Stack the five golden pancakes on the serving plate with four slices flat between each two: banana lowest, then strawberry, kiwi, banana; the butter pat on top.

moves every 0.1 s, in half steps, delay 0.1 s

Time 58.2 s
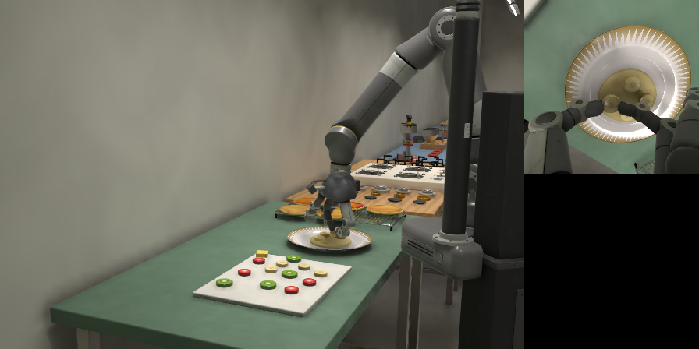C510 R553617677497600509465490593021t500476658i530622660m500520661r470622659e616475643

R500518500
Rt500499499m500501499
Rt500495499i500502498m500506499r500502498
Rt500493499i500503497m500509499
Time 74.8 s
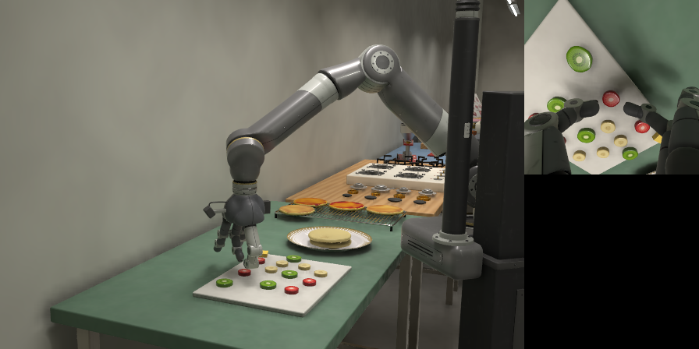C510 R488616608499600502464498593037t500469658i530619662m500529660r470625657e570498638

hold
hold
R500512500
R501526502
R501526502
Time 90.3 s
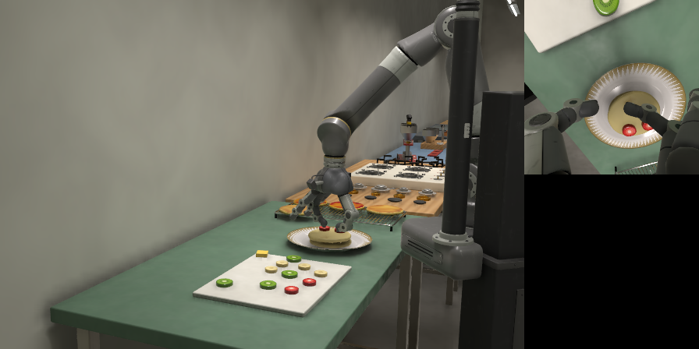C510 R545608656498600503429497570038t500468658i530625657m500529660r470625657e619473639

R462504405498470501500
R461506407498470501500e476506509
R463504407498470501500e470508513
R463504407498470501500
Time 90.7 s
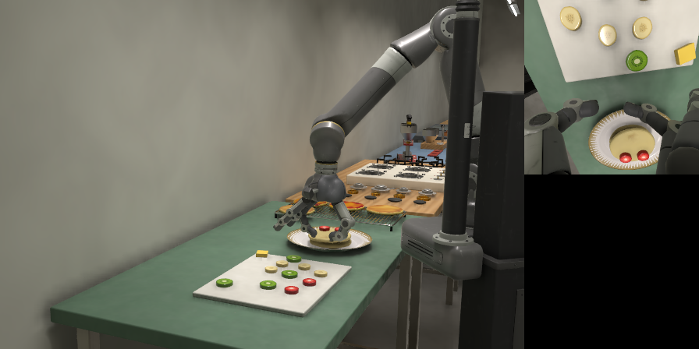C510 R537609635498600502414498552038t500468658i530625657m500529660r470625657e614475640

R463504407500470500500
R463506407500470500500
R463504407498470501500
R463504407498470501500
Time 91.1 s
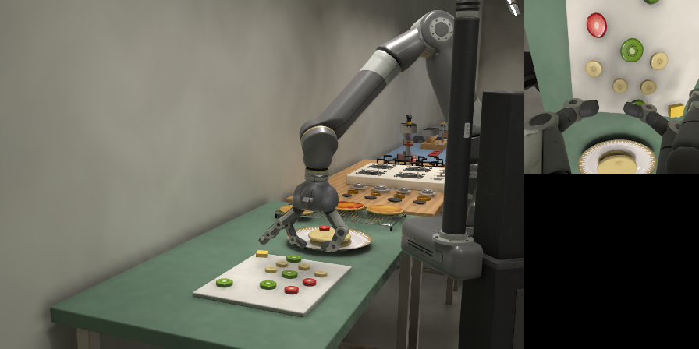C510 R530610616498600501406498533038t500468658i530625657m500529660r470625657e603478641

R463504407498468501500
R463504407498468501500
R464506410500472500500
R465508412500472500500
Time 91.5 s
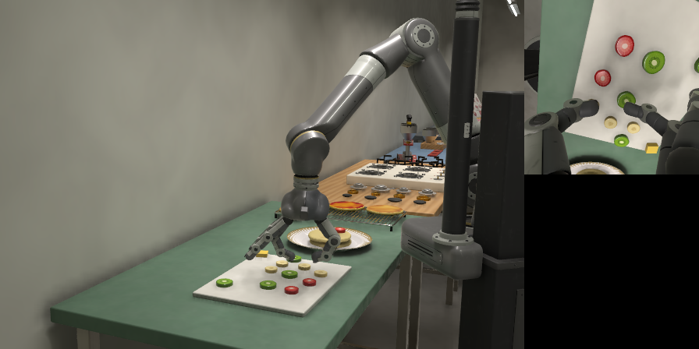C510 R522611595499600501400499510038t500468658i530625657m500529660r470625657e590484638

R469512421498474501500
R475516434498478501500
R482514451499484502500
R487512468499488502500
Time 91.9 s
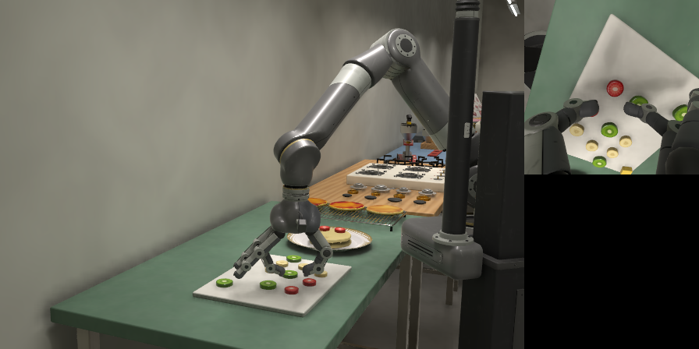C510 R517615580499600500400499493038t500468658i530625657m500529660r470625657e579490634

R493506483
R498504494500498500500
hold
hold
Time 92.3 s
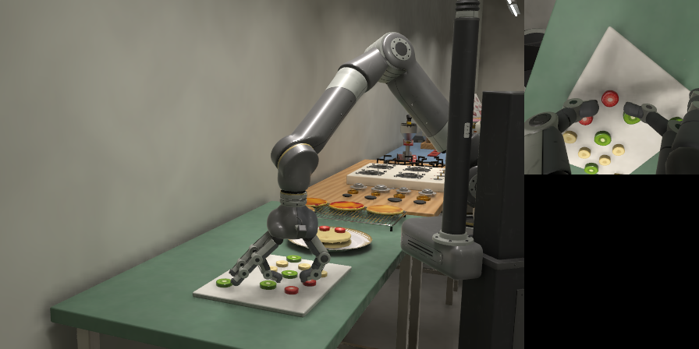C510 R516616578499600500401499489038t500468658i530625657m500529660r470625657e577491633

hold
hold
R502514499
R504526501
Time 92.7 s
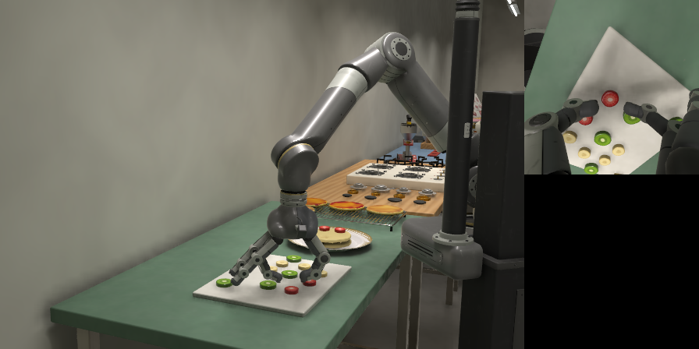C510 R516617578498600500401498490038t500468658i530625657m500529660r470625657e577492633

R502524501
R502516501
R502508499
R500504500
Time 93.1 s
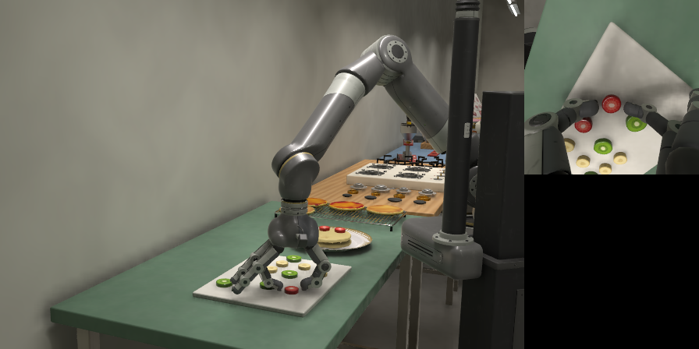C510 R516621578498600500401498489038t500468658i530625657m500529660r470625657e575493633

hold
hold
Rt500505500m500496500
Rt500512500m500489500
Rt500502499i500498502m500498499r500498502
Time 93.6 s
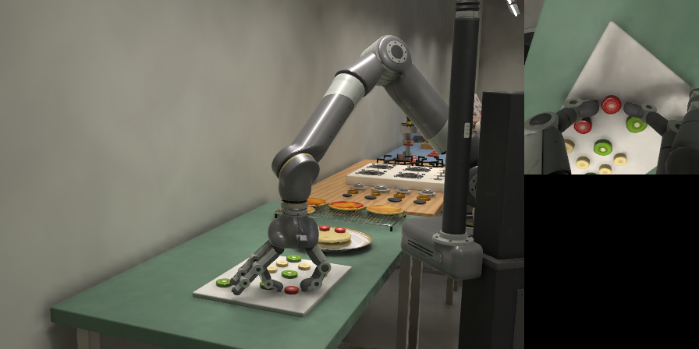C510 R516621578498600500401498489034t500470658i530625657m500527660r470625657e575493633

Rt500501500i500500501m500498500r500501500
Rt500501500m500495500
Rm500495500
Rt500504500m500495500
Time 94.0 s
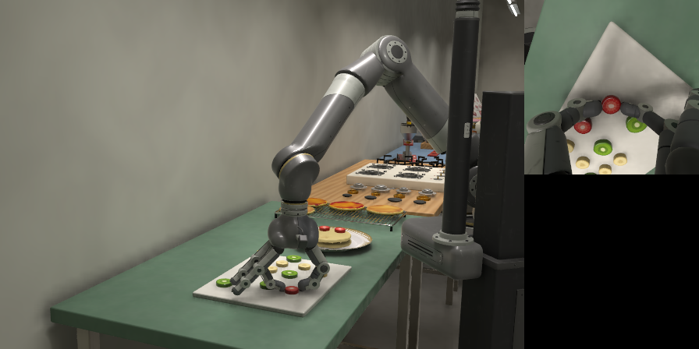C510 R516621578498600500401498489024t500474658i530624658m500521660r470625657e575493633

Rt500505500i500501499
hold
Rt500500499m500498499
Rt500500499i500500499m500497499r500499501
Ri500499500r500498502
Ri500499500
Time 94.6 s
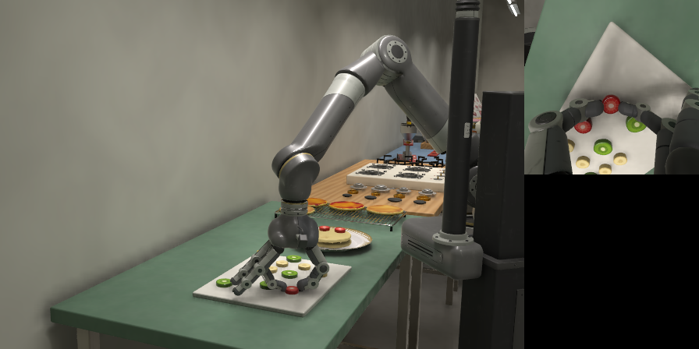C510 R516621578498600500401498489022t500475658i530620661m500521661r470623658e575493633

Rr500498502
Ri500503497
hold
R500500500
R500498500
R500496500i500506495
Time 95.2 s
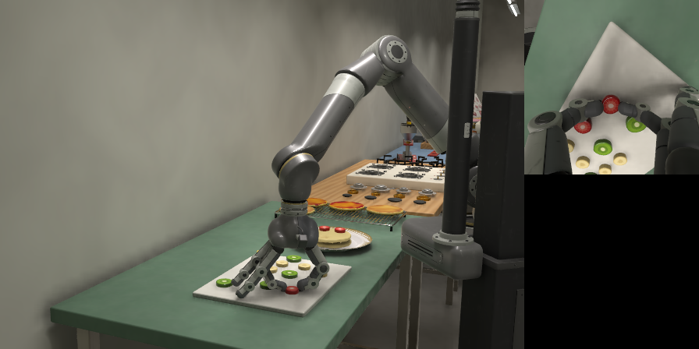C510 R516621578498600500401498489022t500475658i530615665m500520661r470622660e575493633

R500494500
R500492500
R500490500
R502484501500504500500
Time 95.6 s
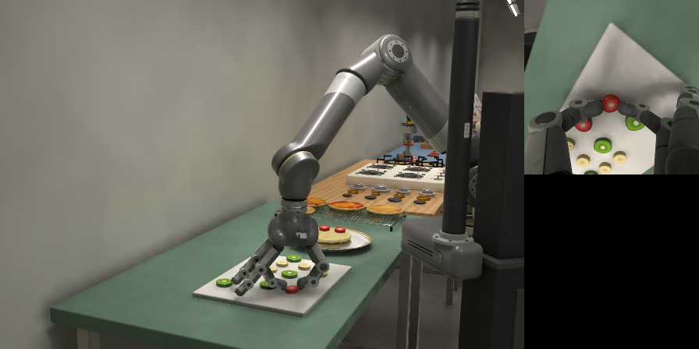C510 R516619578498600500401498489021t500475658i530618663m500519661r470622660e576492633

R504478505500510500500
R507470523500518500500
R511468545500524500500
R518476570500530500500
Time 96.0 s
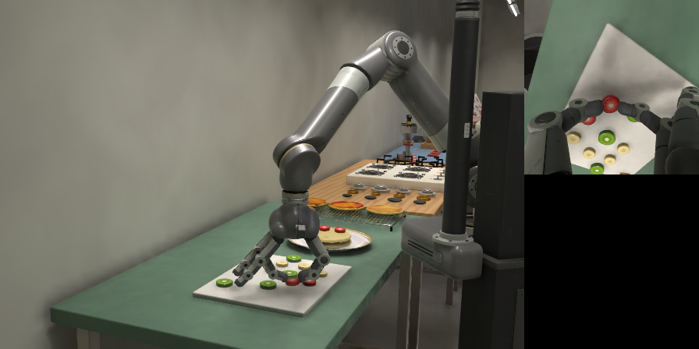C510 R517614581498600500400498500021t500475658i530618663m500519661r470622660e582488634

R523486587500532500500e550474529
R525492595500534500500
R526496597500534500500
R526496597500534500500
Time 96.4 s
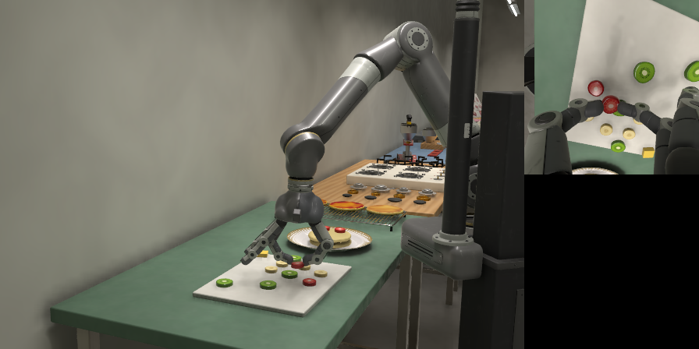C510 R522611603497600500404497528021t500475658i530618663m500519661r470622660e594482640

R526496599500532500500
R526496599502532499500
R526496599502534499500
R526494597502534499500
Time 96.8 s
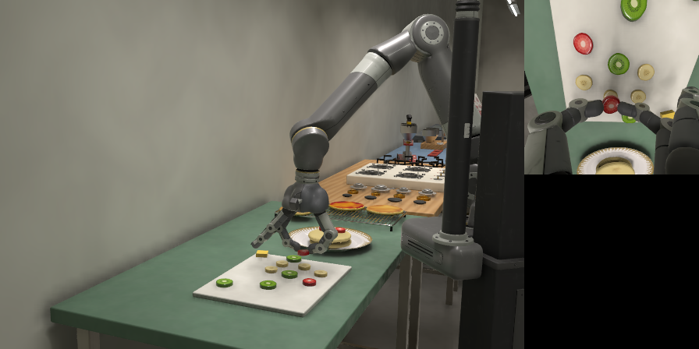C510 R527610623497600501413497549021t500475658i530618663m500519661r470622660e604478642

R526496597500534500500
R526496597500532500500
R526496599502532499500
R526496599502534499500
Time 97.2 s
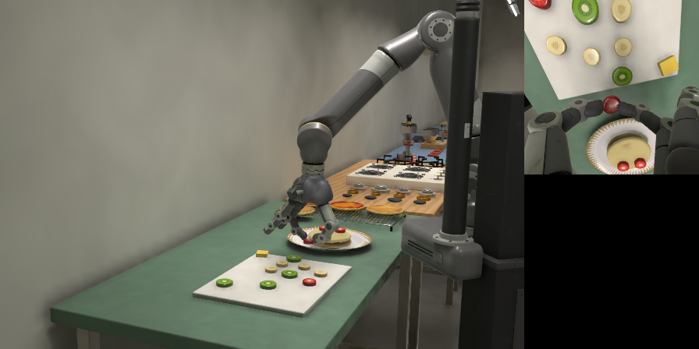C510 R532609645497600501428497570021t500475658i530618663m500519661r470622660e610476644

R524494597502534499500
R524494597502534499500
R526496597502532499500
R523502589500530500500
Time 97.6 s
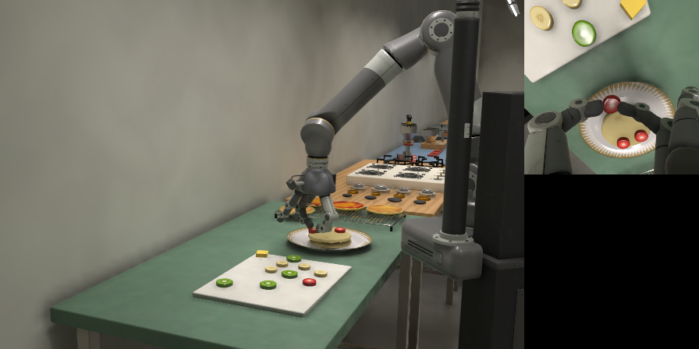C510 R538608667498600503449497586021t500475658i530618663m500519661r470622660e613476647

R520508576500526500500
R514520548502516499500
R506528521502508499500
R502526506
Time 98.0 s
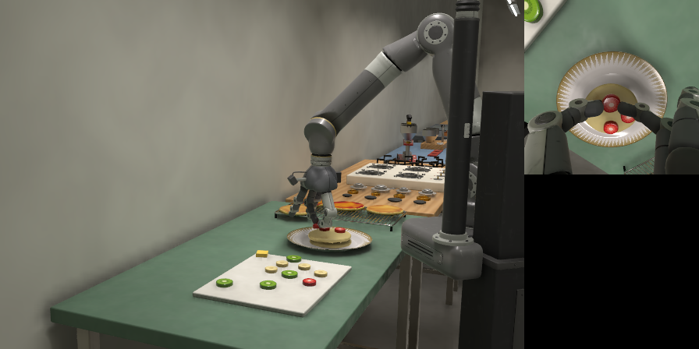C510 R541611681499600502464497593021t500475658i530618663m500519661r470622660e612478653

R500518500i500505496
R499508498t500499499m500501499r500501499
R500500500t500496500i500505496m500506500r500502498
R500498500t500493500i500504496m500510500r500503497
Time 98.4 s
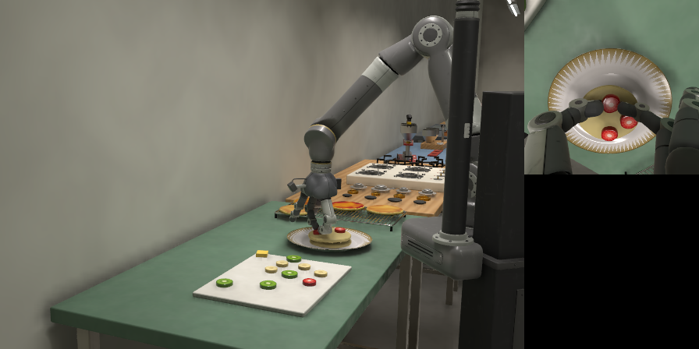C510 R541615681499600503465497594022t500475658i530621660m500520660r470622660e610479654

Ri500503497
hold
hold
R499490498500504500500
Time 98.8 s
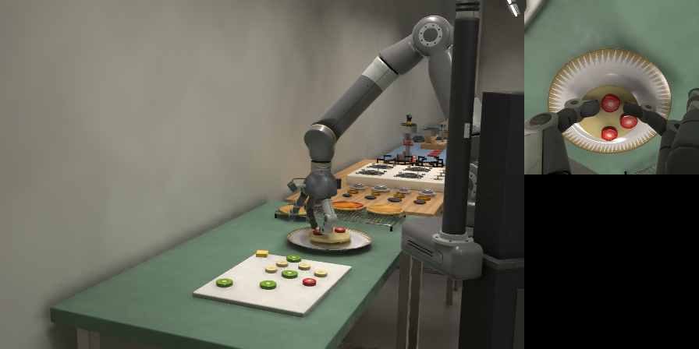C510 R541614681499600503465497594037t500469658i530624657m500529660r470624657e611479654

R498478494500508500500
R498470480500516500500
R495472462500524500500
R488480437500530500500
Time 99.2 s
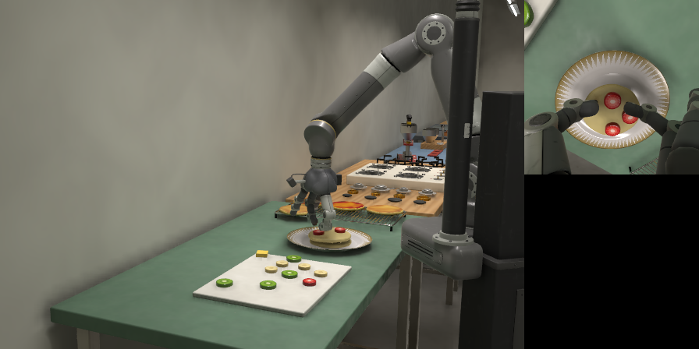C510 R540609677499600503476496597038t500468658i530625657m500530661r470624657e613477648

R484492415499534498500
R483502405499534498500
R485506402498534501500
R485506402498534501500
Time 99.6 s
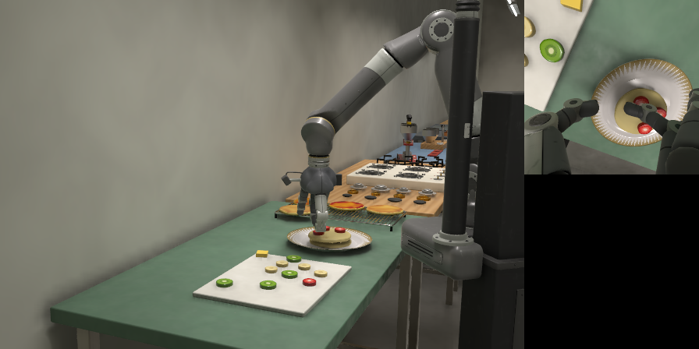C510 R537608656500600503503497600038t500468658i530625657m500530661r470624657e612475642

R482506401498534501500
R482506401498534501500
R483506403498534501500
R483504403498534501500
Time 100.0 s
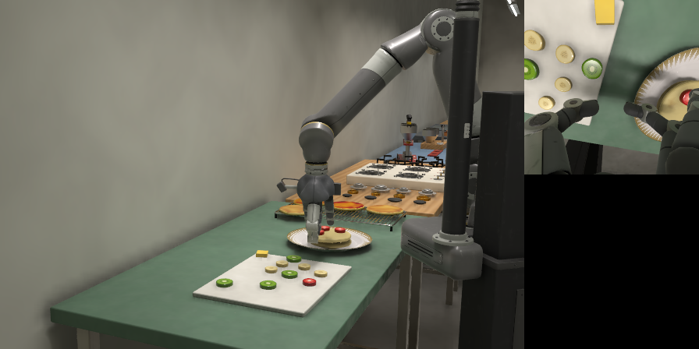C510 R534610634501600503529497596038t500468658i530625657m500530661r470624657e608476637

R483506403498536501500
R485506402498536501500
R484506401498534501500
R483508405498532501500e466512485
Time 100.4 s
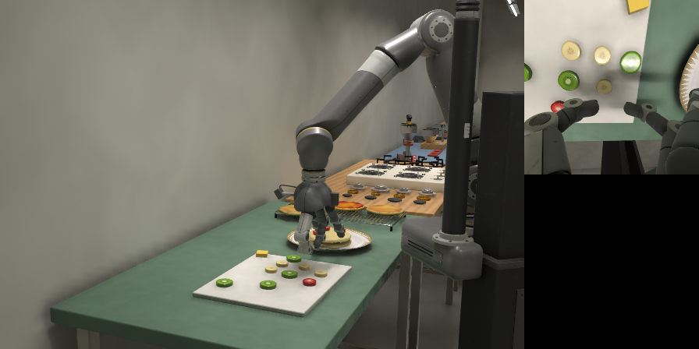C510 R530611612502600502554498584038t500468658i530625657m500530661r470624657e601478632

R485510413501530502500e465514485
R487514425499528502500e467514480
R490516436498524501500
R492514457498516501500
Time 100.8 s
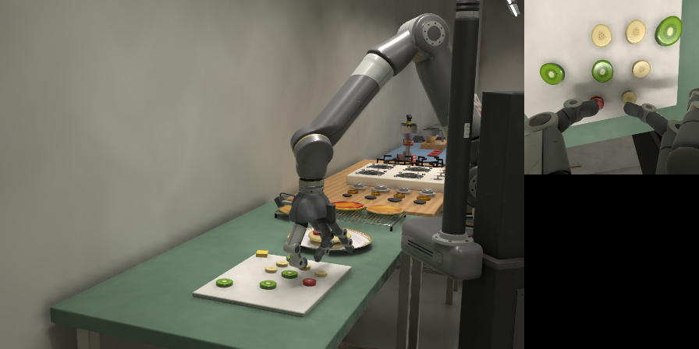C510 R528614595502600502571498570038t500468658i530625657m500530661r470624657e594481627

R494512473498510501500
R499506488
hold
R502498499500500500500
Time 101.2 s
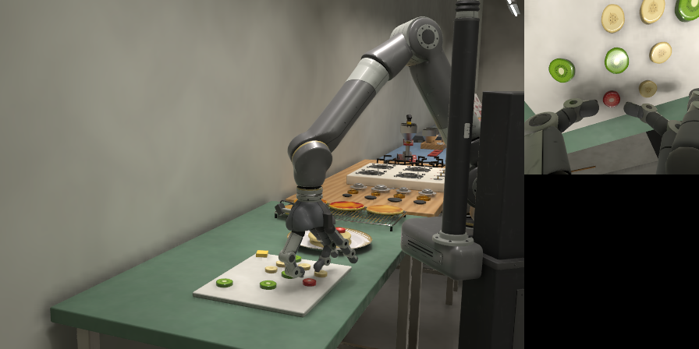C510 R527616591502600501574498567038t500468658i530625657m500530661r470624657e592482626

hold
R500500500
R501504502
R501516502
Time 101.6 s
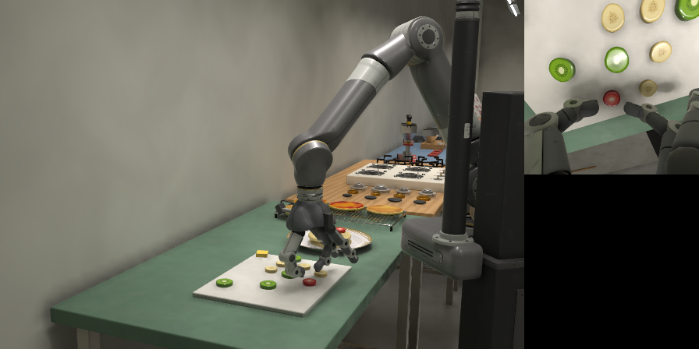C510 R527616591502600501574498567038t500468658i530625657m500530661r470624657e592482626

R502526501
R502524499
R500516500
R500508500
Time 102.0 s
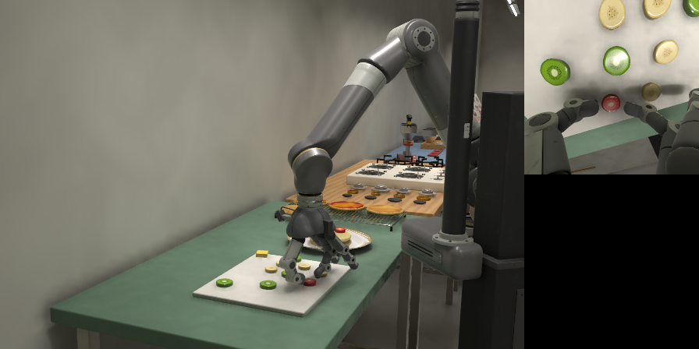C510 R527620591502600501574498567038t500468658i530625657m500530661r470624657e588484626

hold
R500500500
Rt500506500m500495500
Rt500509500m500492500
Rt500502499i500498502m500498499r500498502
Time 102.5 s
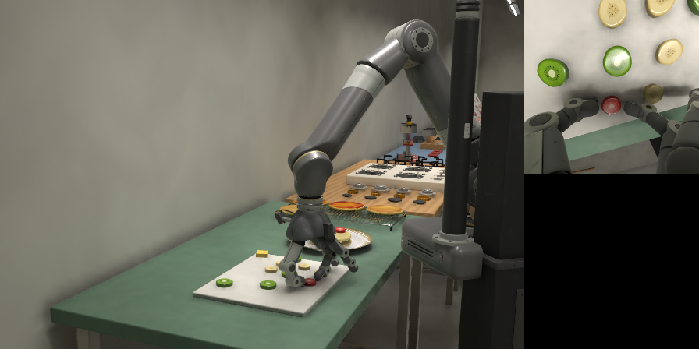C510 R527621591502600501574498567030t500472658i530625657m500526661r470624657e588484626

Rt500501500i500501500m500497500r500501500
Rt500502500m500495500
Rm500495500
Rt500504500m500495500
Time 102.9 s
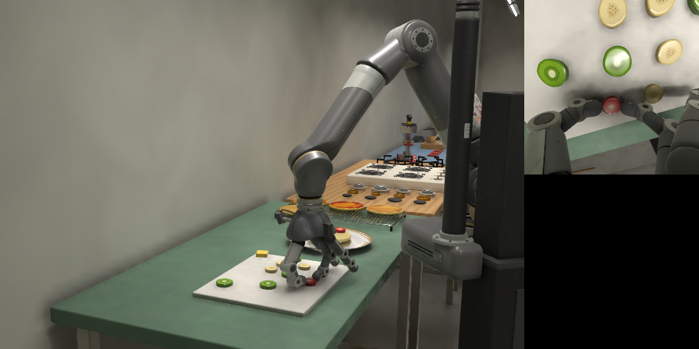C510 R527621591502600501574498567025t500474658i530625657m500522661r470625657e588484626

Rt500504500
Rt500504499
Rt500505499
Rt500501499i500499500m500497498r500499500
Ri500498502m500496498r500498501
Rr500498501
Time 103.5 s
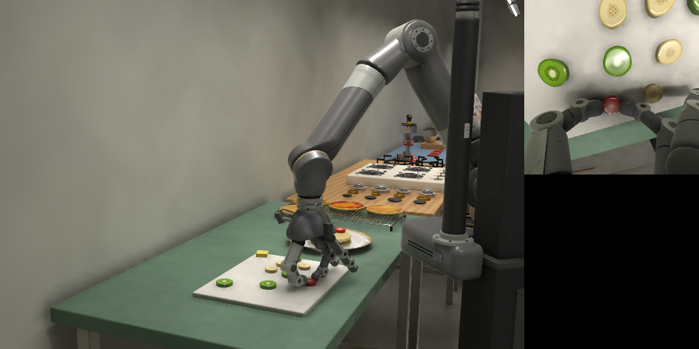C510 R527621591502600501574498567022t500476659i530622659m500521661r470622660e588484626

Rr500501499
Ri500500499
Ri500499500
hold
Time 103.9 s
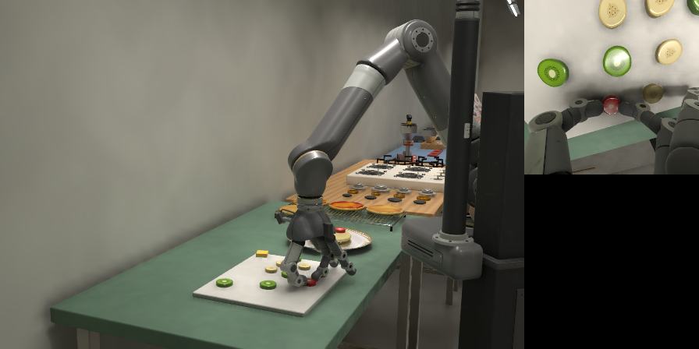C510 R527621591502600501574498567022t500475658i530618663m500520660r470617664e588484626

R500498500
R500496500i500505496m500497499
R500494500
R500492500
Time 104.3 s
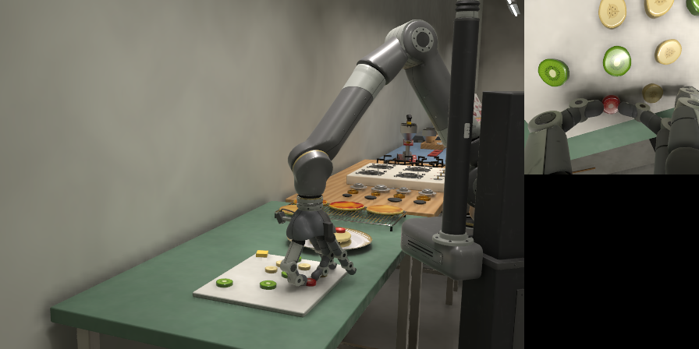C510 R527621591502600501574498567021t500475658i530617663m500520660r470617663e589483626

R500490500
R501484502500496500500
R504476507500490500500i500501499
R509468524500480500500
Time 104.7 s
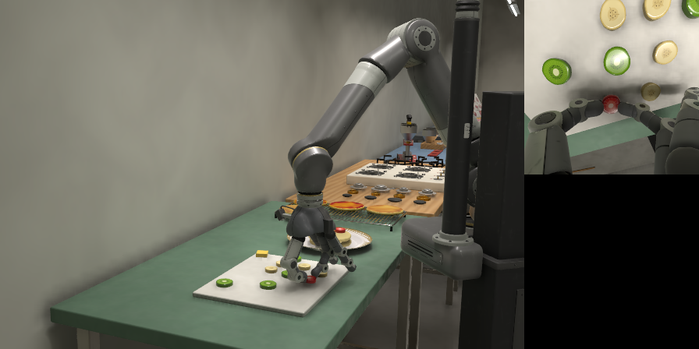C510 R528617592501600501572498570021t500475658i530621661m500520660r470617663e592482626

R516468548500472500500
R523476573500466500500
R527486588500464500500
R529492596501464498500
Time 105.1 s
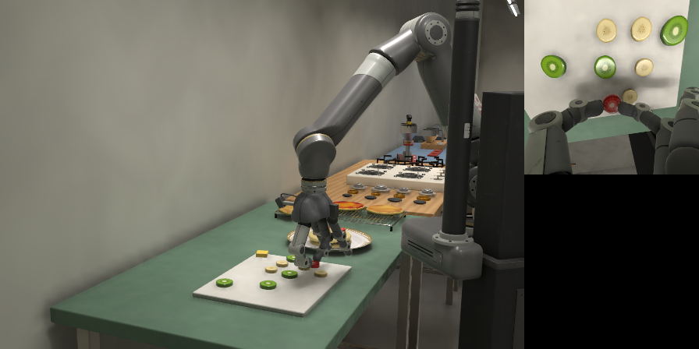C510 R532611607500600501552499585021t500475658i530619662m500520660r470617663e602477631

R532494599501462498500
R531496601502462499500
R531494599502462499500
R531494599502462499500
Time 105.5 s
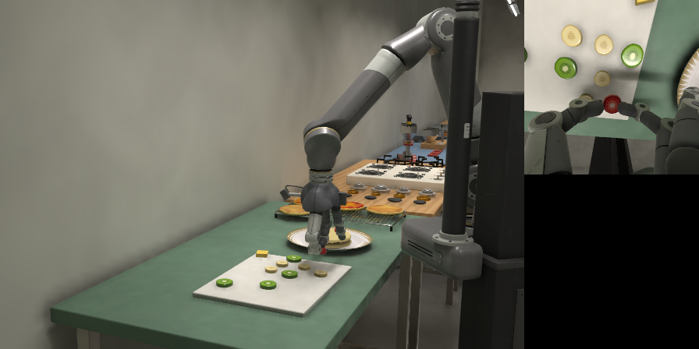C510 R538610629500600502525498597021t500475658i530619662m500520660r470617663e611475635

R532494599502462499500
R532494599502462499500
R532494599502464499500
R531494599502464499500
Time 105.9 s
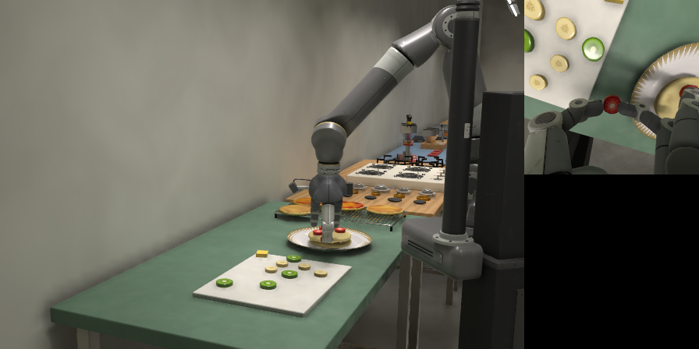C510 R545609651499600503497497600021t500475658i530619662m500520660r470617663e618473636

R530496598501462498500
R529498594502464499500
R526504584502468499500
R518516557502478499500
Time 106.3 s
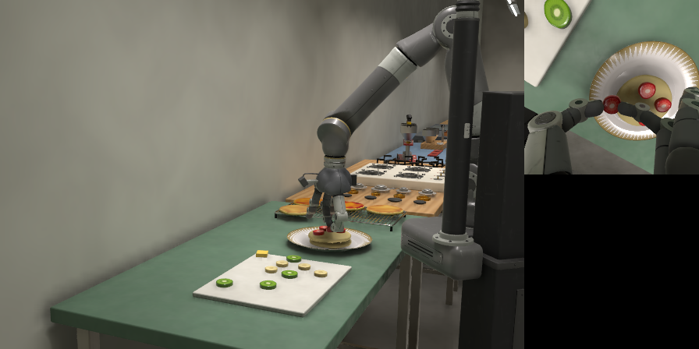C510 R551609672499600503470497595021t500475658i530619662m500520660r470617663e619474641

R509530531502488499500
R503528512r500504496
R502520501i500503497r500505496
Rt500499499i500504496m500501499
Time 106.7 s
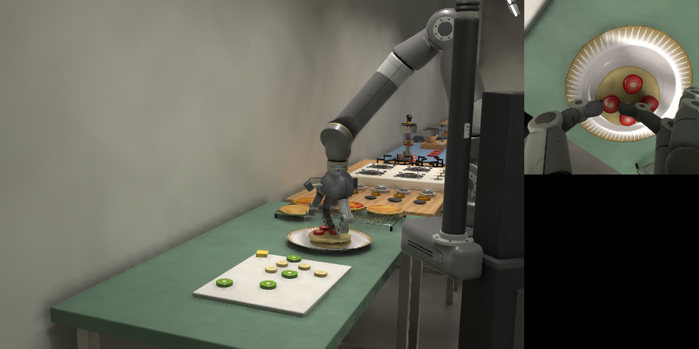C510 R552614676499600503465497593021t500475658i530619662m500520660r470617664e617475646

Rt500495500i500505496m500506500r500508493
R498498501t500493500i500503497m500509500r500505496
Rt500494500i500503497m500508500
Ri500505496
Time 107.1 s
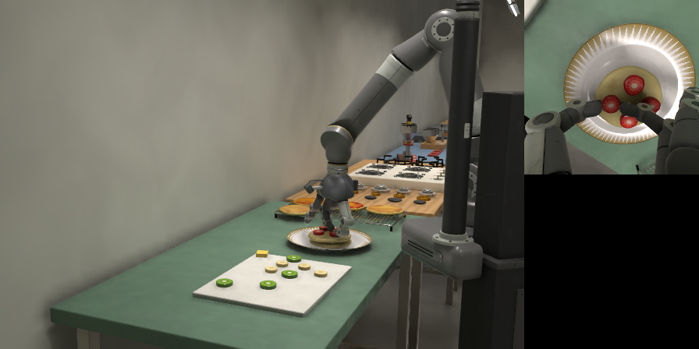C510 R552614676499600503465496593032t500471658i530619662m500526660r470624658e617475645

Ri500505496
Rt500501500m500499500
R500492500500502500500t500494502i500504496m500508503
R501480502502506501500t500490508m500511509
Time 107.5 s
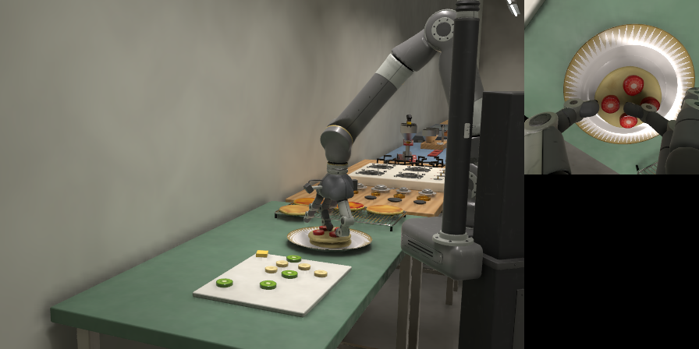C510 R552614676499600503465496594039t500468658i530623659m500530661r470624657e617475645

R495468520505512503500t500489508
R487462543507518502500t500493506
R478472569509524502500
R472484585509526502500t500498502
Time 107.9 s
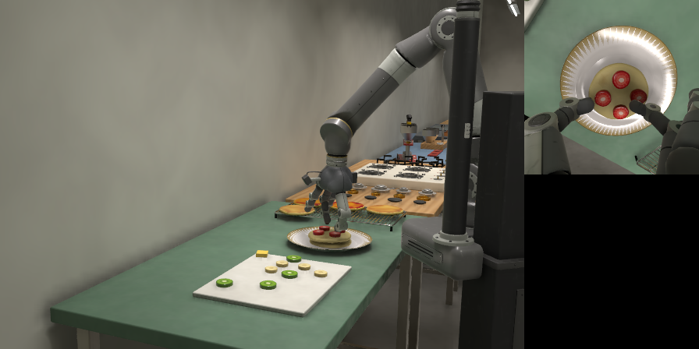C510 R549607685498600509478491597059t500458667i530624657m500540669r470624657e618474644

R471492594511524501500
R471494596511524501500t500500499
R469496594511524501500e470522548
R469496594512524499500t500501499
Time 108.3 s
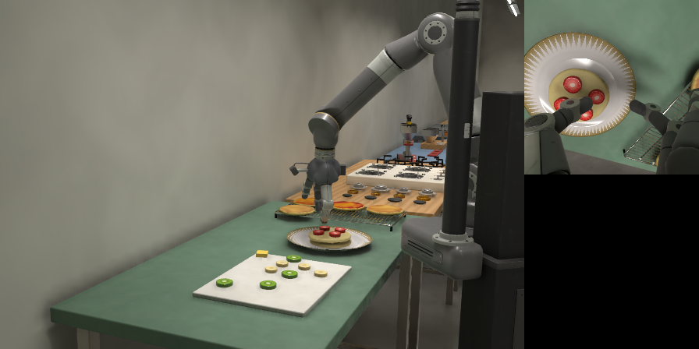C510 R542605706500599516498484599060t500457667i530625657m500540669r470624657e611479654

R471496594512524499500
R470494592513524501500
R469494594513524501500
R469496594510524499500
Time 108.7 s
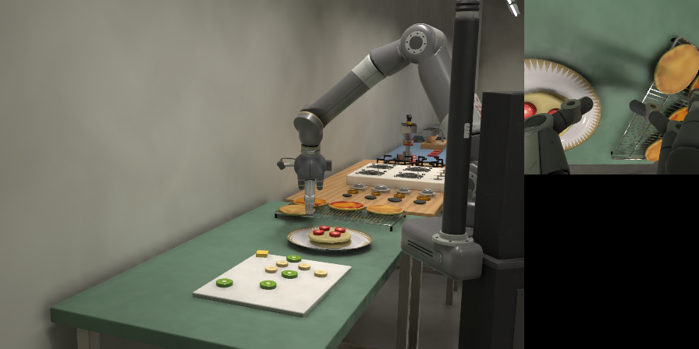C510 R536604725503597523514477596060t500457667i530625657m500540669r470624657e602486663

R470500590510522497500
R471502587512522497500
R474510578510520499500
R479516564508516500500
